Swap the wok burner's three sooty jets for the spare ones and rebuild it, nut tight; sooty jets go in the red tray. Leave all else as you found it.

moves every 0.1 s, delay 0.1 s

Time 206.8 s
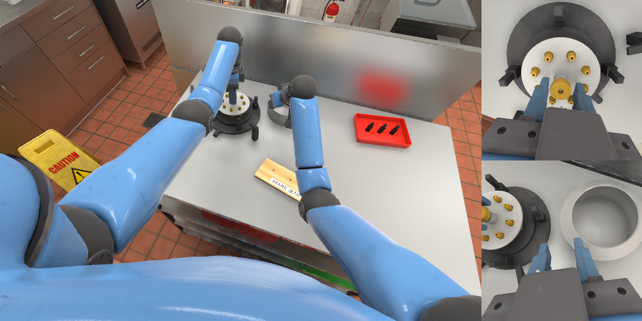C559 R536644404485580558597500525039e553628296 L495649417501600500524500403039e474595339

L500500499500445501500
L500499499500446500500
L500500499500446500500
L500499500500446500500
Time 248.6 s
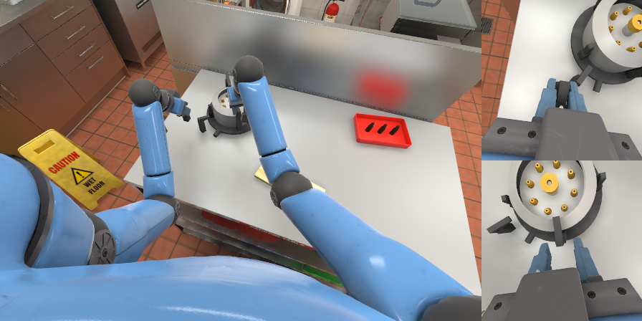C559 R505638388491593537597500523038e535620300 L456640395523583551591500459020e449639301

R525498465510502502500 L548481521501518500500
R526501462511502502500 L550486521500519500500
R523501464510502502500 L549489520500519500500
R518501472508501502500 L549491521501518499500
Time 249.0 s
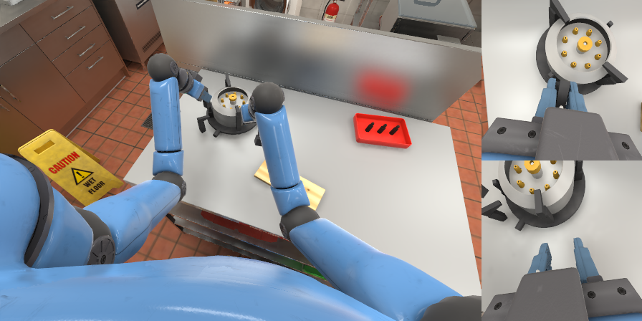C559 R515637372489585551598500520038e542636283 L477634404536583542576500435020e454631314

R513501481505501501500 L549492521501518499500
R507501490502501500500 L549493522500518500500
L549494522500518500500
L549496522501518500500
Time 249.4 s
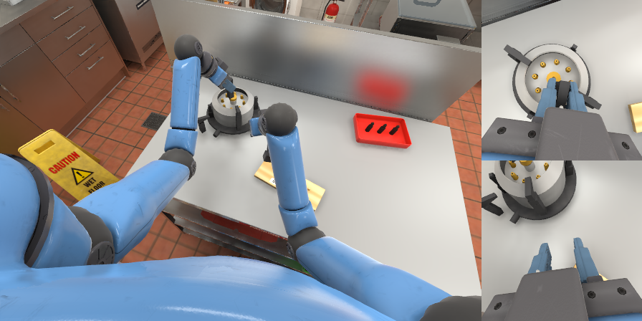C559 R519637367489583555598500519038e545640276 L499631414547583531555500416020e462619326

L548500521501518500500
L542508518500517500500
L533517514500515499500
L519521508501511499500
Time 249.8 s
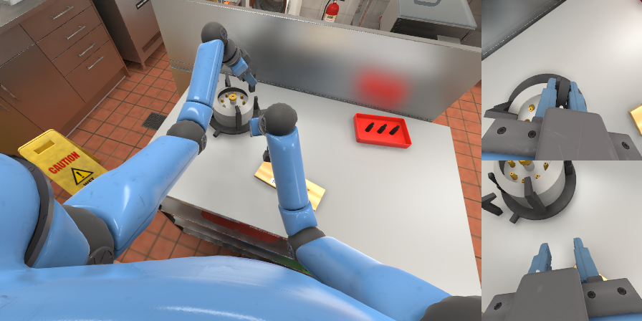C559 R519637367489583555598500519038e545640276 L518635422554583517531499405020e470604336

L507520503501507500500
L500512500
hold
hold
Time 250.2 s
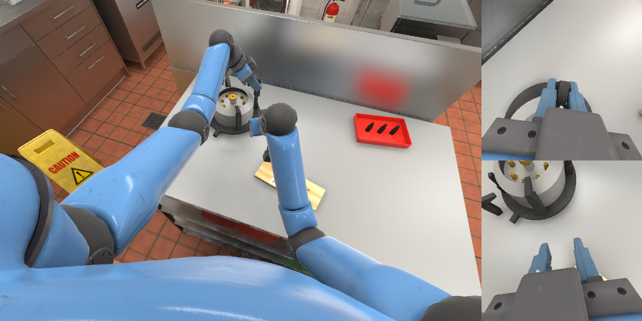C559 R519638367489583555598500519038e545640276 L520640423555582514525500403020e471602337

L500500500500500500500
L500500500
hold
hold
hold
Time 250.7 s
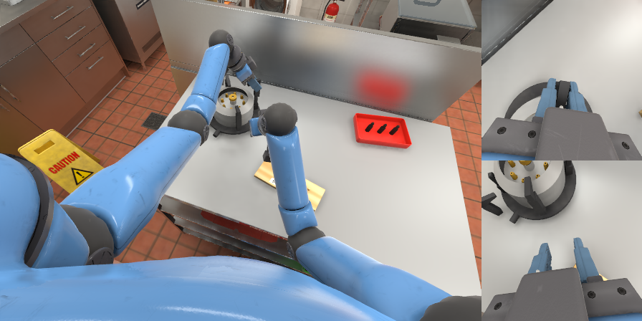C559 R519638367489583555598500519038e545640276 L520641423555583514525500403020e471602337

hold
R500500499
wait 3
L500504500500500501500
L500510500500500502500
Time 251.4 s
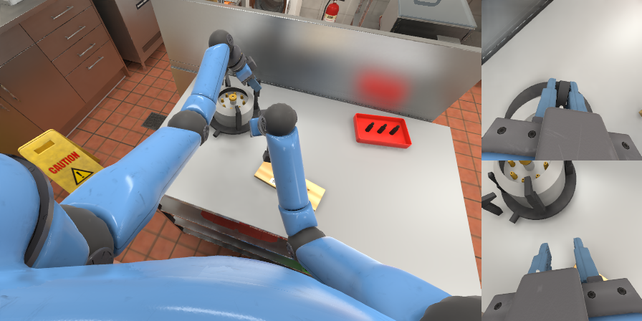C559 R519638367489583555598500519038e545640276 L520641423555583514525500403020e471601337

L501512500
L501512500
L500512499
L500512499
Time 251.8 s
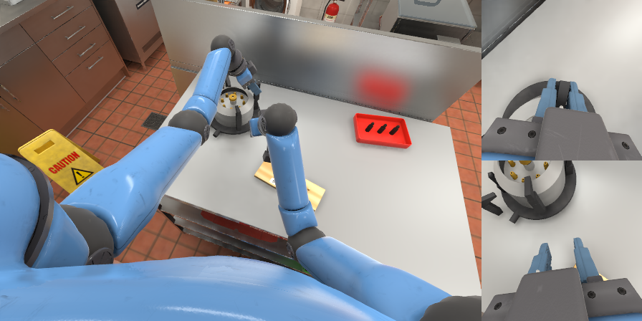C559 R519638367489583555598500519038e545640276 L520647423553584514525500403020e471602337

L500511500
L500508500
L500503500
hold
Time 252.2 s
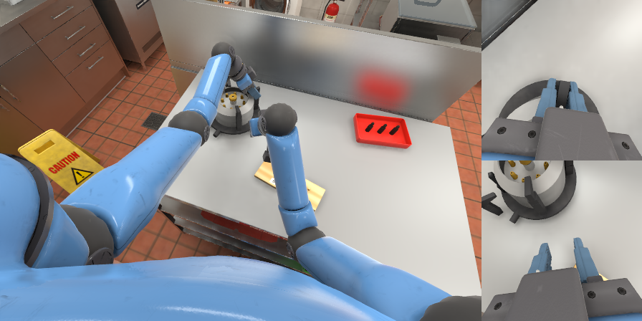C559 R519638367489583555598500519038e545640276 L520651423553583514525500403020e471602337

hold
L501501500500500500518
hold
hold
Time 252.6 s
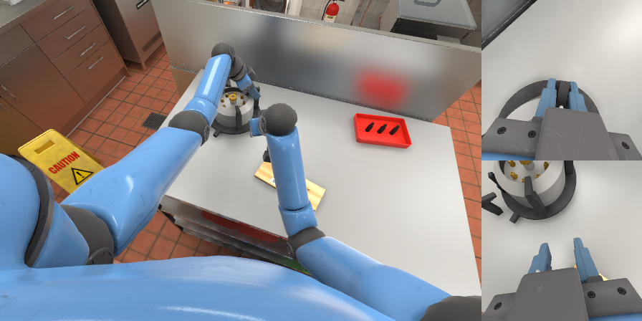C559 R519638367489583555598500519038e545640276 L520651423553583514525500403020e471601337

hold
hold
hold
L499493499
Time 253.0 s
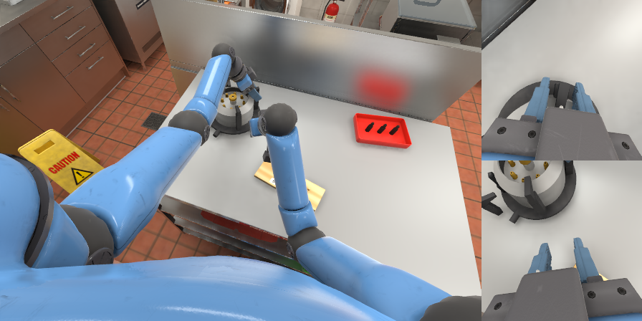C559 R519638367489583555598500519038e545640276 L520651423553583514525500403038e471601337

L499483499
L499475499500499500500
L499470500500498500500
L495470497500496500500
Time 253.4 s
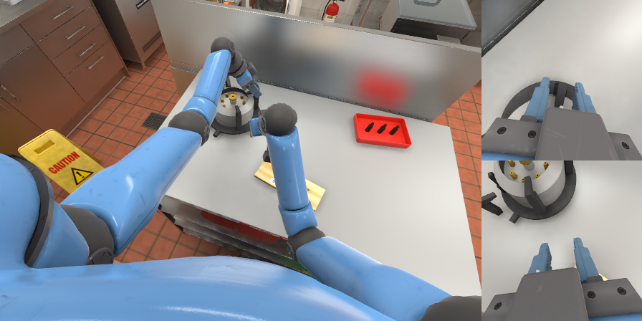C559 R519638367489583555598500519038e545640276 L520643423553583515526500403038e471602337

L487472493500495500500
L476480488500494499500
L466491484500493499500
L459502480499493500500
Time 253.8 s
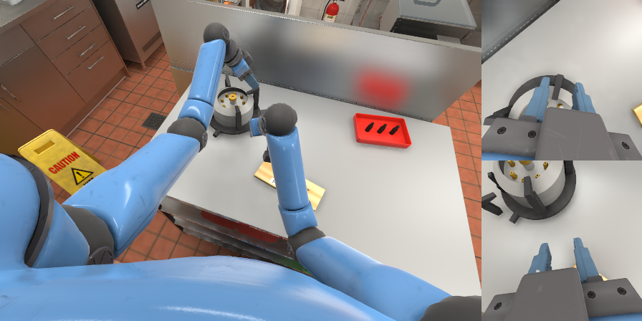C559 R519638367489583555598500519038e545640276 L512633419552583520534501406038e466611332

L456511478499492500500
L456516478500492499500
L456519478500492499500
L456520478500492500500
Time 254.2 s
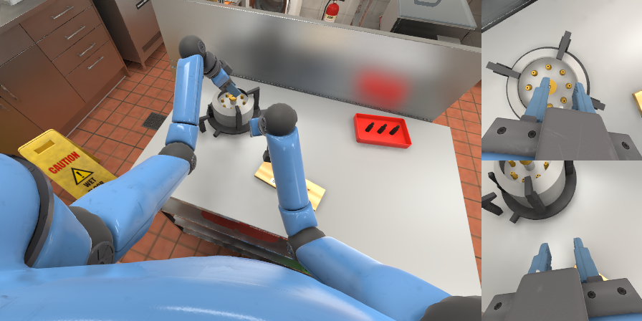C559 R519638367489583555598500519038e545640276 L493638410550583526545500411038e457625321

L456519478500491500500
L457519478500492500500
L458519478500492500500
L463516481500493500500
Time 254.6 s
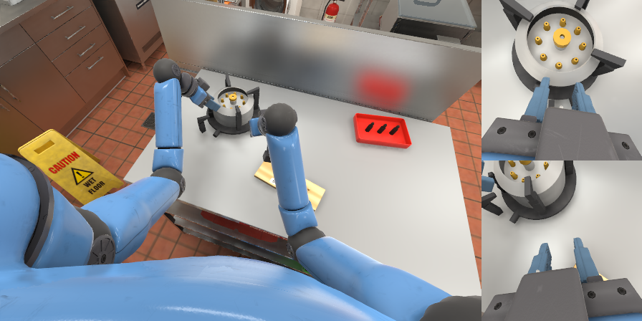C559 R519638367489583555598500519038e545640276 L474646400546583532556501417038e450635308

L472512486500495500500
L483507492499497500500
L494503497
hold
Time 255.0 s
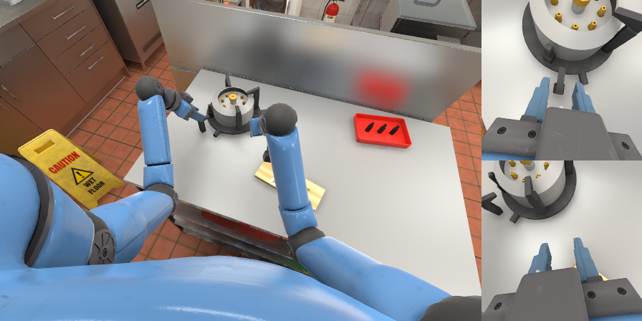C559 R519638367489583555598500519038e546640276 L463651395544582535562500422038e447638303

hold
hold
hold
L499508500501499500500
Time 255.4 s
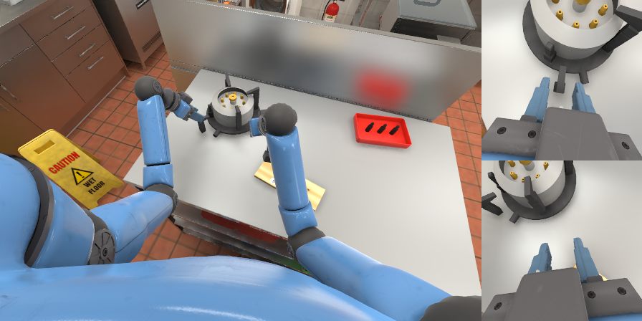C559 R519638367489583555598500519038e545640276 L463651395544583535562500422038e447638303

L499518500
L500522500
L500521500
L500518500
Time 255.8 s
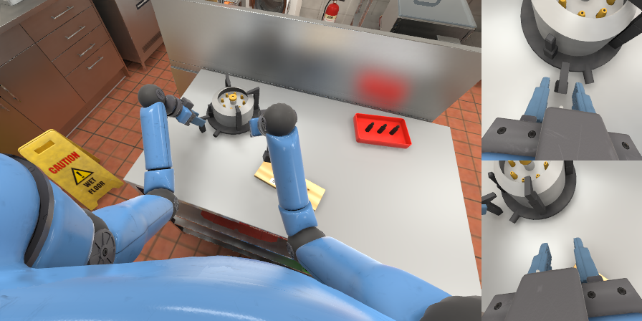C559 R519638367489583555598500519038e545640276 L463660395544582536563500422038e447640300

L500514500
L500506500
hold
hold
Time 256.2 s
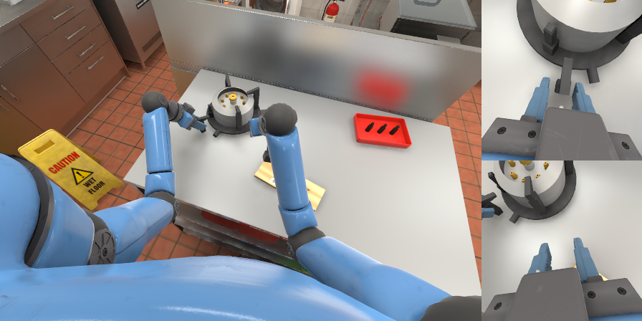C559 R519638367489583555598500519038e545640276 L463663395544582536563500422038e448640299

hold
hold
L500500500
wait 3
L500499500500500500473
hold
hold
L501500500
hold
L500500500
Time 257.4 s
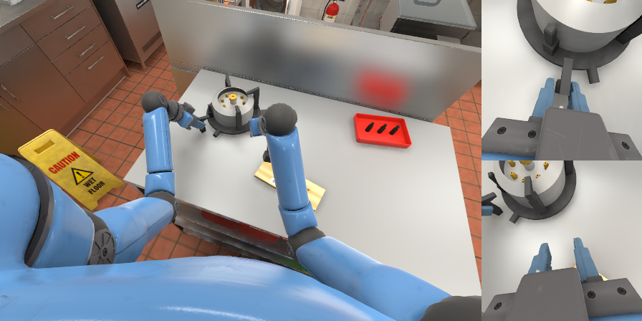C559 R519638367489583555598500519038e545640276 L463663395544582536563500422020e448640299

hold
hold
L500494500500502500500
L500483499500505500500
L501470501500509500500
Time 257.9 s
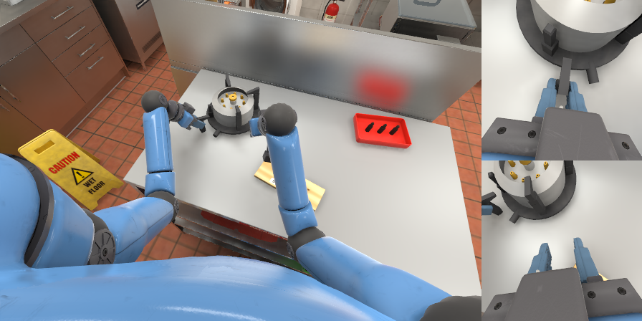C559 R519638367489583555598500519038e545640276 L463661395545582535561500421020e447639301

L503461504500512500500
L507459510500514500500
L510464517500515500500
L512473524500514500500
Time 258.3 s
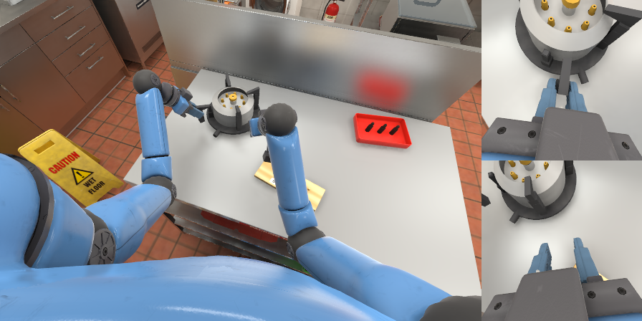C559 R519638367489583555598500519038e545640276 L465645398550583526545500411020e446630314

L513481529500513499500
L511490526501511499500
L508500517501507500500
L504504508501504500500
